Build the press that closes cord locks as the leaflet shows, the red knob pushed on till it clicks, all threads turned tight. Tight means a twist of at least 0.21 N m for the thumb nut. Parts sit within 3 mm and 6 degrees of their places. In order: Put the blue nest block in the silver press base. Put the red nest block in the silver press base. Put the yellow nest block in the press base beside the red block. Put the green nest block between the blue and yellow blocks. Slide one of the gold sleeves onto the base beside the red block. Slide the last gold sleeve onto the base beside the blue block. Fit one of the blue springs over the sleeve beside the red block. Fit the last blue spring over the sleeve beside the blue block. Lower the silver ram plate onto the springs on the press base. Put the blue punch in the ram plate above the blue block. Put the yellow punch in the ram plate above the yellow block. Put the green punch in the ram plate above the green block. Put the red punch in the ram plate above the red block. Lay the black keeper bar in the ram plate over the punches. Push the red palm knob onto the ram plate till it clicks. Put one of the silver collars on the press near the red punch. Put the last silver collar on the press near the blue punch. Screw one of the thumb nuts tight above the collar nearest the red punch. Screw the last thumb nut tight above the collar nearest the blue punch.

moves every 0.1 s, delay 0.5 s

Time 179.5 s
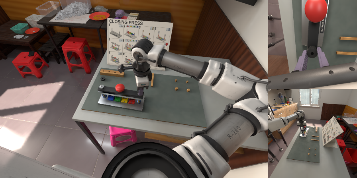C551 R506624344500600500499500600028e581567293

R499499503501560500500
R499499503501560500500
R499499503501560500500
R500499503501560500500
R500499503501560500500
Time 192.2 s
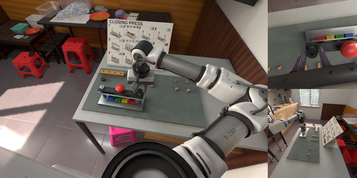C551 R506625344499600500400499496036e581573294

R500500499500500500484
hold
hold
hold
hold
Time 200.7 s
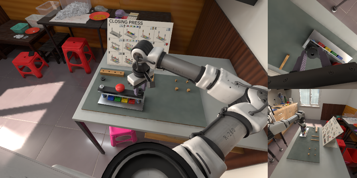C551 R506625344500600499421499438034e581574294

R500500500500539500500
R500500500500550500500
R500500500500552499500e499497501
R500500500500553499500
R500500500500553500500
R500500500500553500500
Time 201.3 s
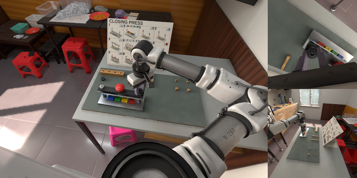C551 R506625344499600499415499447027e581574294

R500500500500552500500
R499500500500552500500
R499500500500553500500
R499500500500553500500e499496501
R499500501500553500500
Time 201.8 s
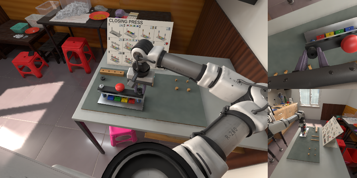C551 R506624344500600500405500533027e581571294

R499500501500553500500
R499500501500553500500
R499500501500553500500
R499500501500549500500
R499500502500532500500
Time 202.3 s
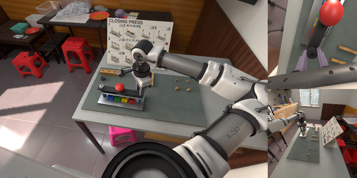C551 R506625344500600500468500595027e581568293

R499500502500514500500
hold
hold
R499500502500511501500
R499500502500523501500
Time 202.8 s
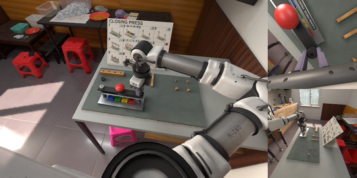C551 R506625344500600500554500584027e581565293

R499500502500529500500
R499500502501528500500
R499500502501518501500
R499500502501508500500
hold
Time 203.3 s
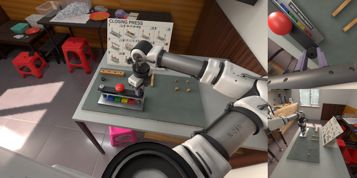C551 R506625344500600499568500573027e581564293

hold
R499500502501511500500
R499500502501523500500
R499500502501529500500
R500500502501528500500
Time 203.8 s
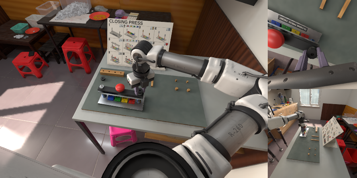C551 R506625344500600499590500544027e581562293

R500500502501518500500
R500500502501508500500
hold
hold
R500500502501511500500e500502500
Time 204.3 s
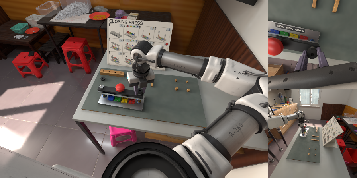C551 R506625344500600499598500520027e580561293

R500500502501523500500
R500500502500530500500
R500500502501528500500
R500500502501519500500
hold
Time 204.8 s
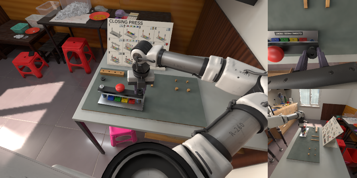C551 R506625344500600499600500503027e580560293

hold
hold
R500500502501513500500
R500500502501522500500
R500500502501519500500
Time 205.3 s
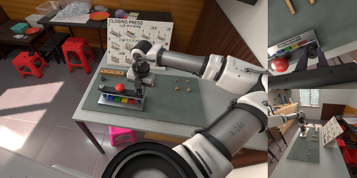C551 R506625344500600499594500465027e580558293

hold
hold
hold
R500500502501502500511
hold
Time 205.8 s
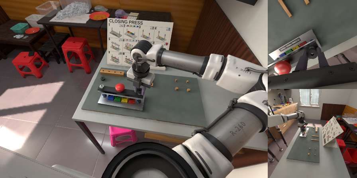C551 R506625344500600499587500451027e580557293

hold
hold
R501500501500501500500
R501500500
R500494500500500500504
R500484499
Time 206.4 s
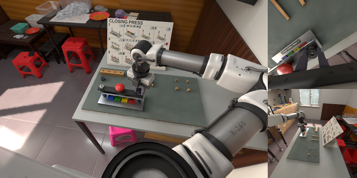C551 R506625344500600499584500445027e580557293

R495477504500498500500
R487477510500493500500
R477486518500488500500
R471498523500485500500
R467506525500483500500
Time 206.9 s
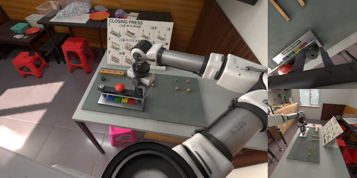C551 R506624344500600500583500444042e580557292

R466509526500482500500
R466510526500482500500
R467510526500482500500
R467509526500482500500
R467509527501483501500
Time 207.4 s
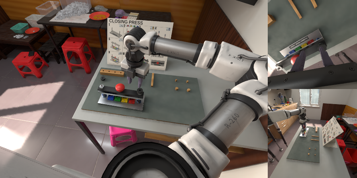C551 R498616350500600500590500456042e574553300

R467509527501483501500
R467509526501482500500
R466509526500482500500
R466509526500482500500
R467509526501483500500
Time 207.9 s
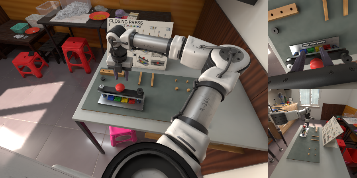C551 R481621363500600499599500487042e559558317

R467510526501483500500
R469515525501483500500
R472523523500484500500
R479528517500489500500
R488527510501494501500
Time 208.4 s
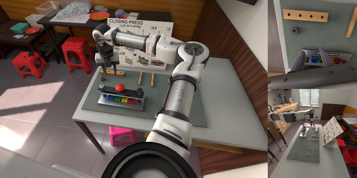C551 R464625377500600499598500517042e541563329

R496520504
R499510501
R500503500500500500500
hold
hold
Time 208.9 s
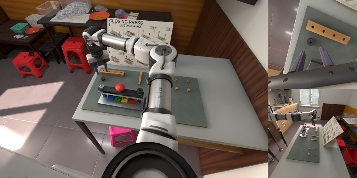C551 R450635388500600499590500543042e522570335

R500510500
R500521500
R500526499
R500522500
R500513500
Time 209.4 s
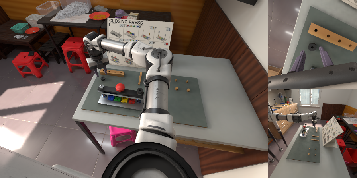C551 R449640389500600500589501545042e521573336

hold
hold
R500500500500500500474
hold
hold
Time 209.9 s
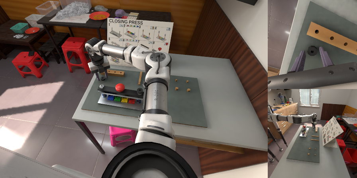C551 R449648389500600499589501545042e521577336

hold
hold
hold
R500498500
R500487500
R500476499500499500500
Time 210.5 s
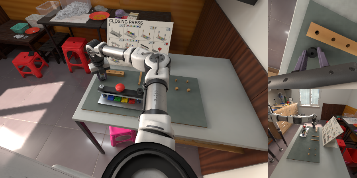C551 R449650389500600500589501545029e521578336

R502468495500494500500
R503469490500488500500e510488498
R503474486500483500500
R503481485500481500500
R503486485500481500500
R503487485499481500500
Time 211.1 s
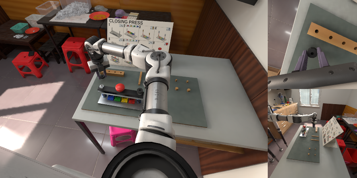C551 R449644389500600500589500546028e521575336

R504488485499481500500
R504488486500481500500
R503488486500481500500
R503488485500481500500
R503489485500481500500
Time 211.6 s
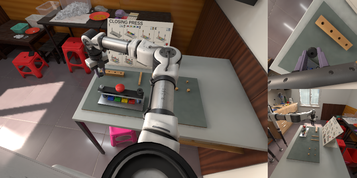C551 R450633382499600500571500570028e527570334

R504489485500481500500
R504488485499481500500
R504488486499481500500
R503488486500481500500
R503489485500481500500
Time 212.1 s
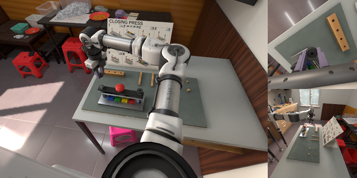C551 R452627375499600500544500590028e532567333

R504488485500482500500
R504488485500482499500
R503488485500481500500
R503488485499481500500
R504489486499481500500
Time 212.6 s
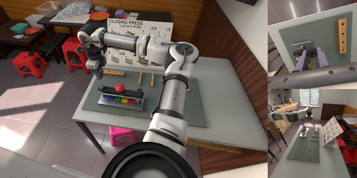C551 R454621367499600500512500599028e537564331

R503489486500481500500
R503490485500481500500
R503492486500483500500
R503501490500487500500
R502509494500492500500
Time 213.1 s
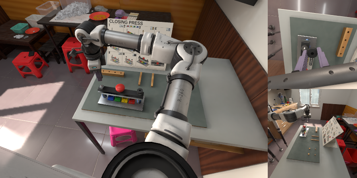C551 R456615360500600500479500598028e541562329

R501510497499496500500
hold
hold
hold
R500508501
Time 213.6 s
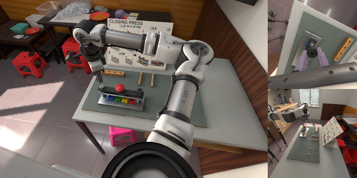C551 R457613354500600500453500588028e544561327

R499516502
R499518501
R500515500
R500512500501500500500
R500511500501504500500
R500507500500522500500
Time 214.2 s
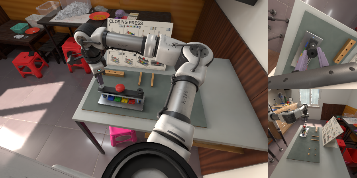C551 R458615353499600499451500587028e544563327

R500502500500542500500e500501500
R500502500500555500500
R500502500500558500500
R500502500500558500500
R500502500500558500500
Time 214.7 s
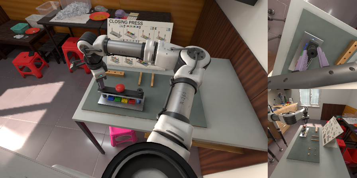C551 R457623353500600500452500588028e544566327

R499501500500558500500
R499501500500558500500
R499501500500558500500
R499501500500558501500
R499501500500558501500
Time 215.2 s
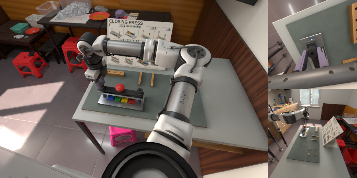C551 R457623353500600500535500594028e544564327

R499501500500558500500
R499500500500557500500
R499500500500557501500
R499500501500557501500
R499500501500558501500
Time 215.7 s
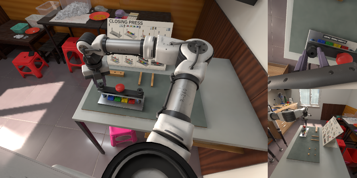C551 R457623353500600500598500521028e543559327

R499500501500558501500
R499500501500554500500e498491498
R499500501501535500500
hold
hold
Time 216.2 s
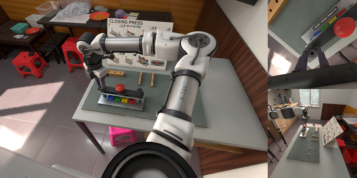C551 R457623353500600500571500430028e542553326

hold
R499500501501500500510
R499500501501500500507
hold
hold
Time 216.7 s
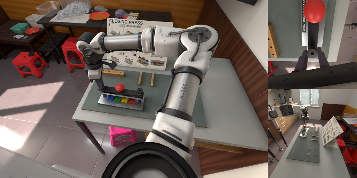C551 R457623353500600499508499400028e541549325

R501500500500487500500
R501500500500466500500
R501500500500449500500
R500500500500443500500
R500500500500442500500
R500500500500442500500
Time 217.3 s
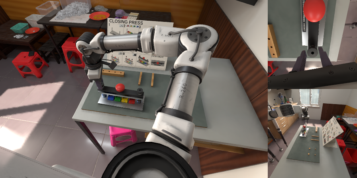C551 R457623354500600500508500400035e541549325

R500500500500441500500
R500500499500441500500e501515503
R500500500500441500500
R500500500500442500500
R500500500500442500500
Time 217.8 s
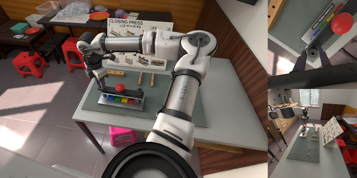C551 R457623354500600500576500436035e543554326

R500501500500442500500
R500501500500441500500
R500500500500441500500
R500500500500442500500
R500500500500442500500
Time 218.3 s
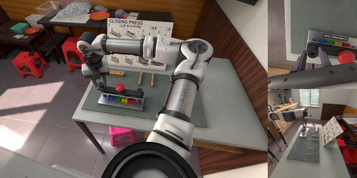C551 R457623354500600500595501531035e543560327

R500500500500442500500
R500500500500441500500e501510501
R500500500500441500500
R500500500500441500500
R500500500500442500500
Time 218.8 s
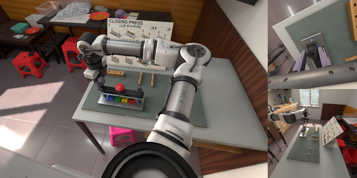C551 R457623353500600500524501597035e544564327

R500501499500442500500
R500501500500442500500
R500500500500441500500
R500499500500441500500
R500500500500441500500e499509501
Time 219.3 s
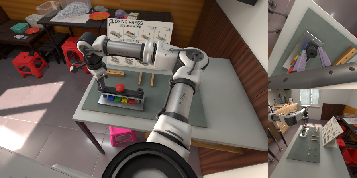C551 R457623354500600500430500572035e544568328

R500500500500442500500
R500501500500442500500
R500500500500454500500
R500500500500475500500
hold
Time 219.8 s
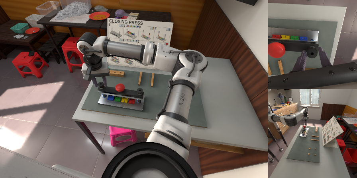C551 R457623353500600500402500478035e544570328

hold
R500500500500500500484
hold
hold
hold
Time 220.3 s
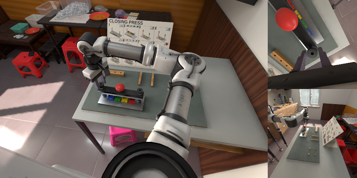C551 R457623354500600500449500414035e544572328

hold
hold
R500500500500513500500
R500500500500534500500
R500500500500551500500
R500500500500558500500
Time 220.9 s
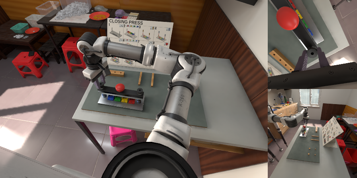C551 R457623354500600500450500413029e544572328

R500500500500559500500
R500500499500559500500
R500500499500559500500e499497500
R500500499500559500500
R500500499500558500500
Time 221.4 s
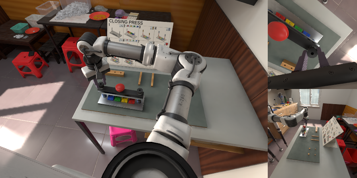C551 R457623354500600500415500448029e544571328

R499500500500558500500
R499500500500559500500
R499500500500559500500
R499500500500559500500
R499500500500559500500e499496500
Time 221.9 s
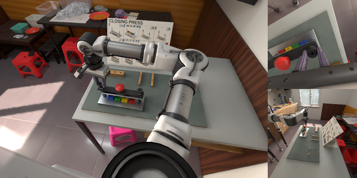C551 R457623354500600500411500545029e544569328

R499500500500559500500
R499500500500559500500
R499500500500559500500
R499500501500559500500
R499500501500559500500
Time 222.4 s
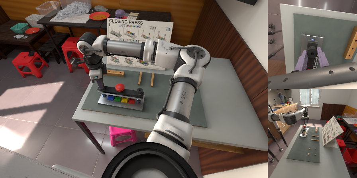C551 R457623353500600500492500600029e544565328

R499500501500559500500
R499500501500559500500
R499500501500559500500
R500500501500559501500e501493498
R500500501501559500500
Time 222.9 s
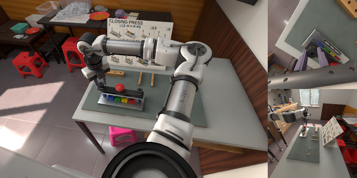C551 R457623353500600500580500559029e544562327

R500500501501559500500
R500500501501559500500
R500500501500559500500
R500500501500559500500
R500500501501547500500
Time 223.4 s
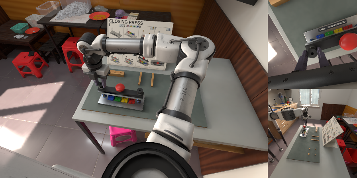C551 R457623353500600499593500462029e543557326

R500500501501525500500
hold
hold
R501500501500500500510
R501500501500500500507
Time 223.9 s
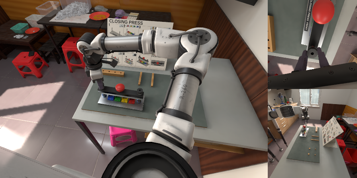C551 R457623353500600499517499401029e542551325

hold
hold
hold
hold
R499500499501496500500
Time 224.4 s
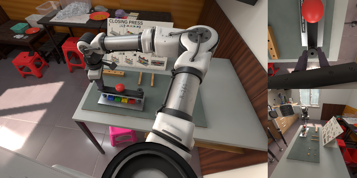C551 R457623353500600499504499400029e542549325

R499500499500477500500e502508502
R500500500500457500500
R501500500500445500500
R500500500500442500500
R500500500500442500500
R499500500500442500500
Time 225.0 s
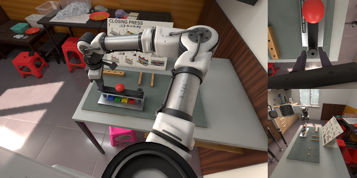C551 R457623354500600500506500400036e542549325

R500500500500442500500e502513502
R500500500500442500500
R500501500500442500500
R500500500501442500500
R500500499500442500500
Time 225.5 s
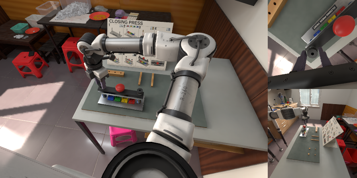C551 R457623354500600500581500441036e543555326

R500500500500442500500
R500500500500442500500
R500500500500442500500e502511501
R500500500500442500500
R500501500500442500500
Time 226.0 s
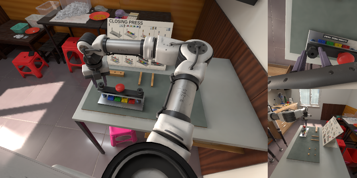C551 R457623353500600500593500536036e544561327

R500500500500442500500
R500500500500442500500
R500500500500442500500
R500500500500442500500
R500500500500442500500
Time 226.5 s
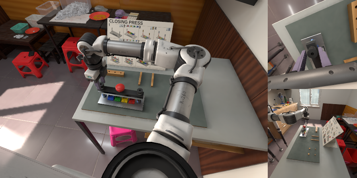C551 R457623353500600500519500598036e544565327

R500500500500442500500
R500501500500442500500e499508501
R500500500500442500500
R500500500500442500500
R500500500500442500500
